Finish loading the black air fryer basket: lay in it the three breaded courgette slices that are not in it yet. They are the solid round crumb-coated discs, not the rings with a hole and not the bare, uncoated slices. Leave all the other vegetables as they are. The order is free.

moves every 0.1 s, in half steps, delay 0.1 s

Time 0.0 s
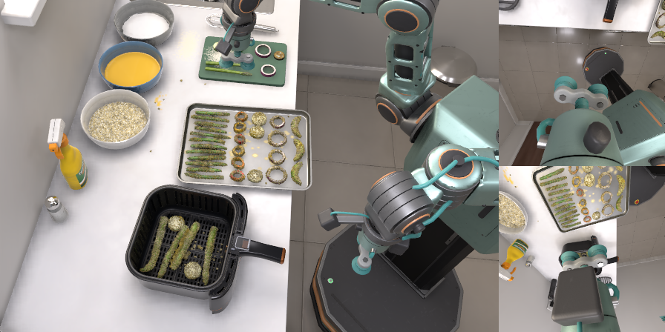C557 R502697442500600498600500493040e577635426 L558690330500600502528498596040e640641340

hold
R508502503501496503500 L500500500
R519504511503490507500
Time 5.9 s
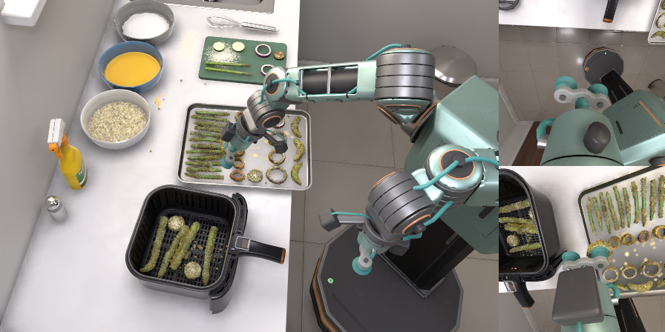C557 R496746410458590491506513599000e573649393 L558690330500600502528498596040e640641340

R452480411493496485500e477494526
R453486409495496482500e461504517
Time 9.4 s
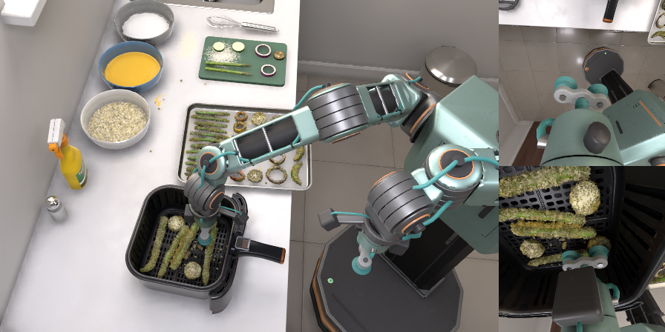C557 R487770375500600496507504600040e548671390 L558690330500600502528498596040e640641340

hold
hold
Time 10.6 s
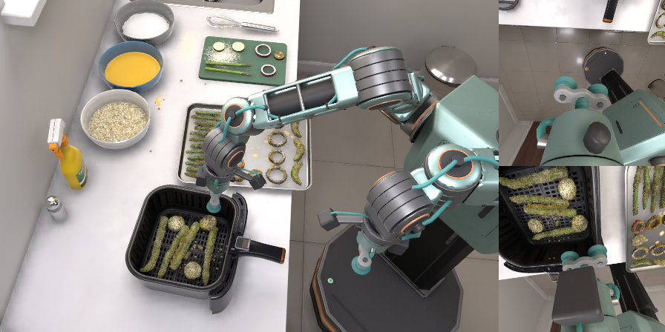C557 R495745388485599492507510599040e568651394 L558690330500600502528498596040e640641340

R540502569492502533500e560466512
R540508572492502533500e548470519
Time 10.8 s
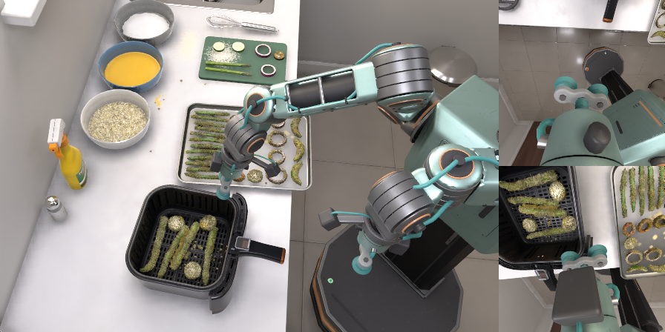C557 R499745396472595488506514599040e575647396 L558690330500600502528498596040e640641340

R541512575493500531500
R546520578497500525500
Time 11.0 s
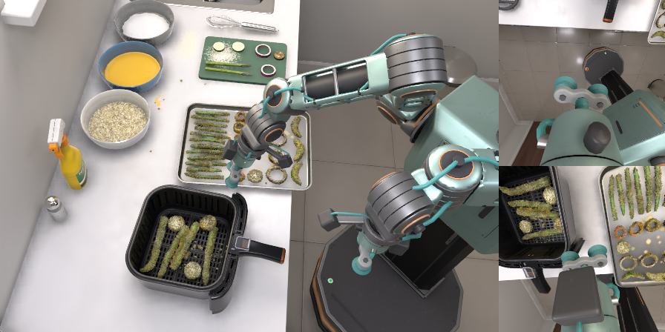C557 R504747404460591485504518598040e579645398 L558690330500600502528498596040e640641340

R547530579503502514500
R544540577508502496500
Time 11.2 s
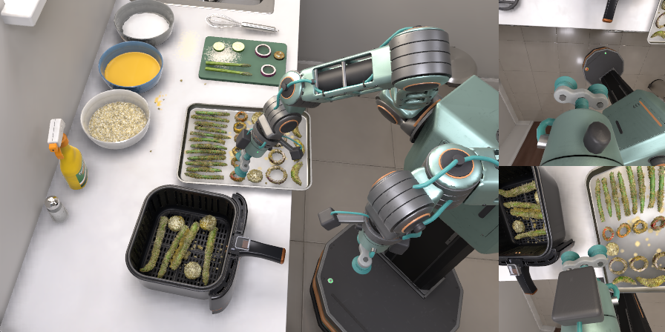C557 R510750413454588486504518598040e578644400 L558690330500600502528498596040e640641340

R540546569514502480500
R532542556512502479500
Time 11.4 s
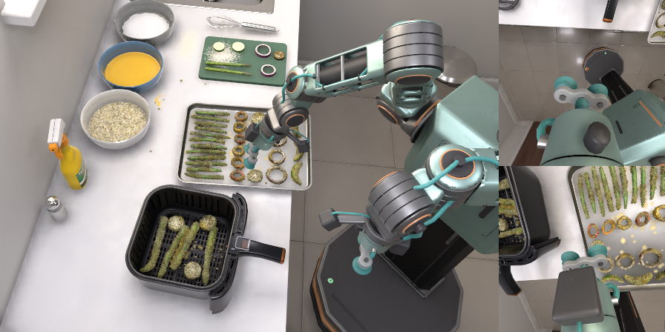C557 R514755421460591490505513599040e574644403 L558690330500600502528498596040e640641340

R523530538509502484500
R512514518
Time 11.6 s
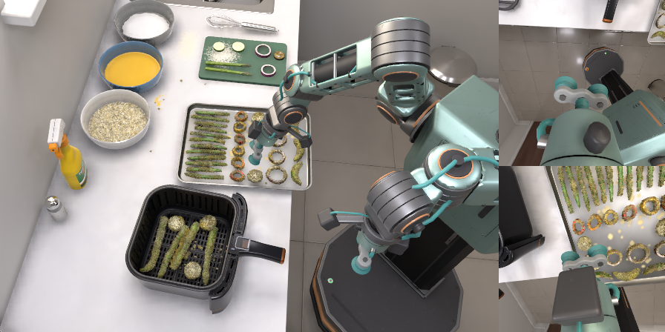C557 R516758425465593493506510599040e572644404 L558690330500600502528498596040e640641340

R504502505
R502500501
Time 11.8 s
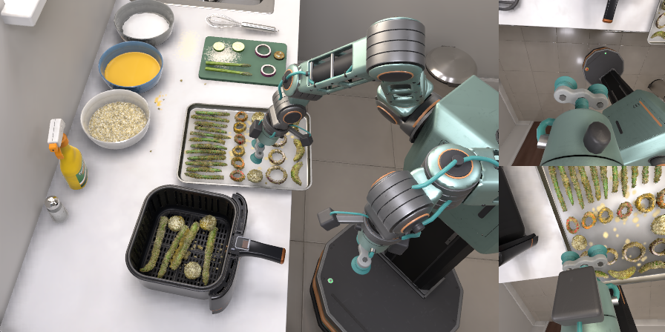C557 R517759426467594494506509599040e570644405 L558690330500600502528498596040e640641340

hold
R500504500501500498460
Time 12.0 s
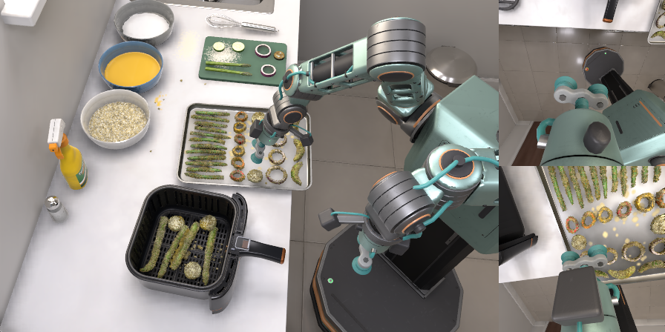C557 R517759426467594494507509599040e570644405 L558690330500600502528498596040e640641340

R500518500505500493500
R500534500508500489500
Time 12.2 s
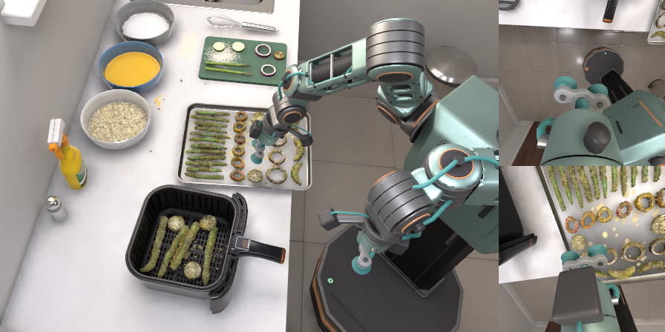C557 R517761426469595496507507600040e568646403 L558690330500600502528498596040e640641340

R500548500514502483500
R500554500519504479500e466552447
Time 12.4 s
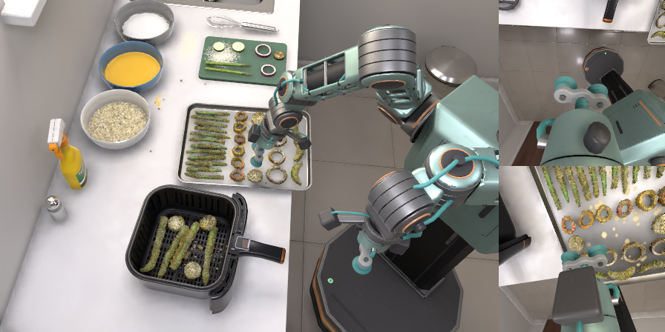C557 R517766427475597500508502600000e564650400 L558690330500600502528498596040e640641340

R500554500519502479500
R503550499514502483500
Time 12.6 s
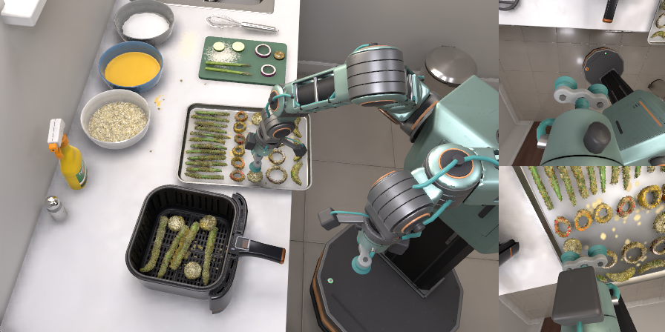C557 R517772427483598508508493599000e560656394 L558690330500600502528498596040e640641340

R502542501
R500528500
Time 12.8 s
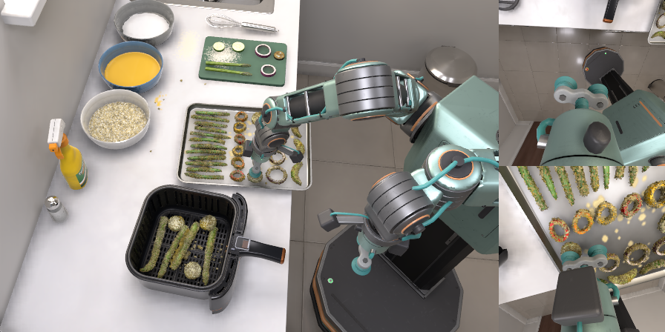C557 R517777427487599511509490599000e557660392 L558690330500600502528498596040e640641340

R502514501500500500500
hold
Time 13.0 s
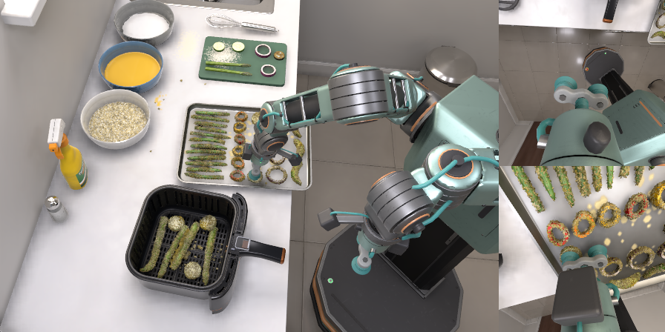C557 R518779427487599511509490599000e556661392 L558690330500600502528498596040e640641340

hold
R500500500
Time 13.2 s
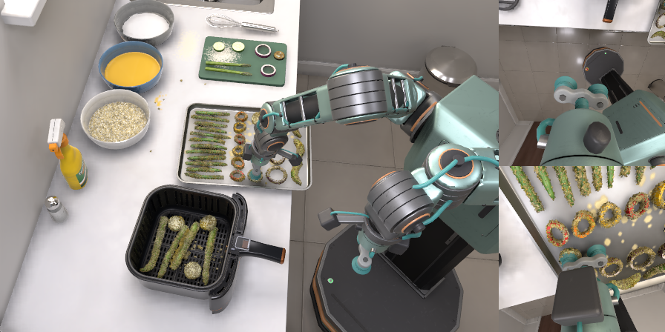C557 R518779427487599510508491599000e555661393 L558690330500600502528498596040e640641340

R499496502
R498476499503500502500
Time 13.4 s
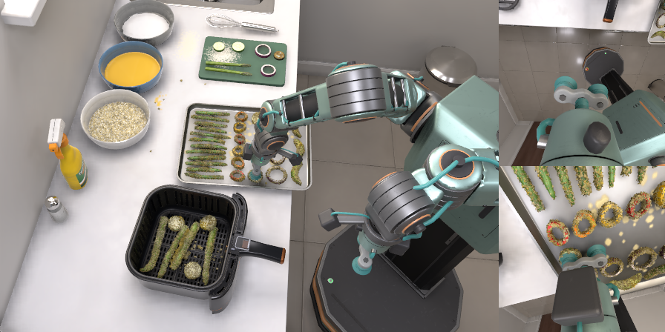C557 R518778427487599509508492599000e555660394 L558690330500600502528498596040e640641340

R495454494503500507500
R489436480499500516500
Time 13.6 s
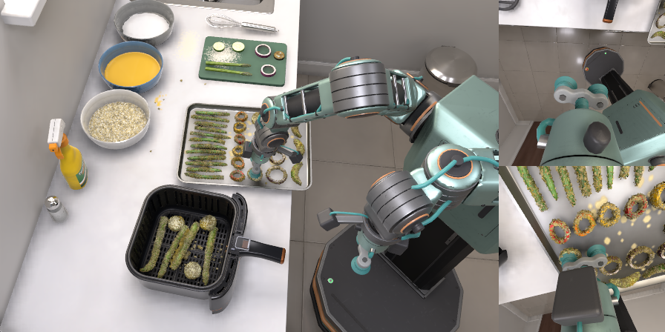C557 R517774426484598507508494600000e559657395 L558690330500600502528498596040e640641340

R483428469493498524500
R477430462488498528500
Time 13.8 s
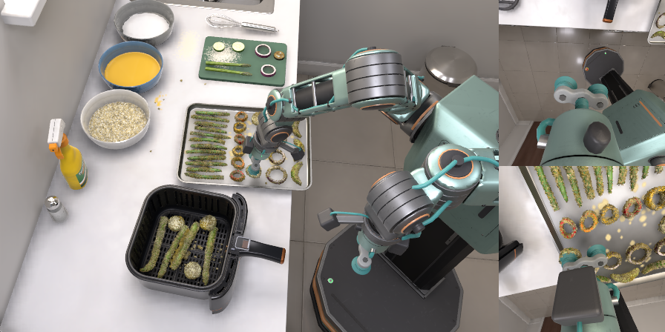C557 R515765422475597502507500600000e566651396 L558690330500600502528498596040e640641340

R474438460486498531500
R470442452484498530500e552478499
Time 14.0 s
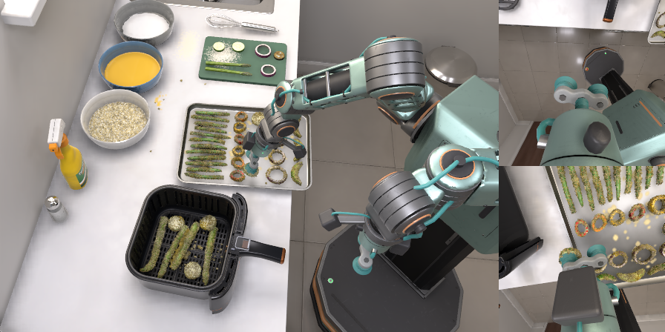C557 R512758418463593494506508599000e572647398 L558690330500600502528498596040e640641340

R465440442482498526500e544484496
R457446429485498519500e535494488
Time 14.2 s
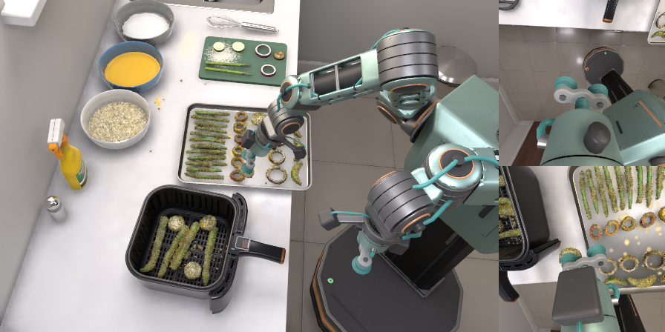C557 R508752411454588485503518598000e576645399 L558690330500600502528498596040e640640340

R449454419488500511500e523502484
R447466415491500506500e508502496
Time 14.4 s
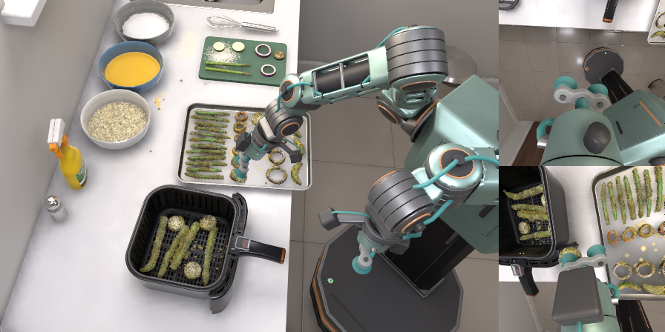C557 R503746402451584479501525597000e578644399 L558690330500600502528498596040e640640340

R444474412496500502500e497506493
R443482410503500492500e486520478
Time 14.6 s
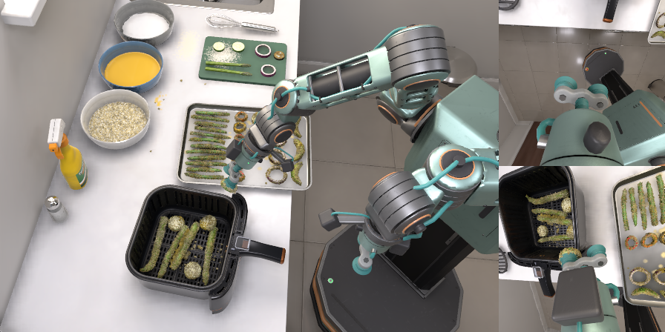C557 R497743392450583475499528596000e577644400 L558690330500600502528498596040e640640340

R445490408508502481500e473530469
R445494408514502473500e455536474
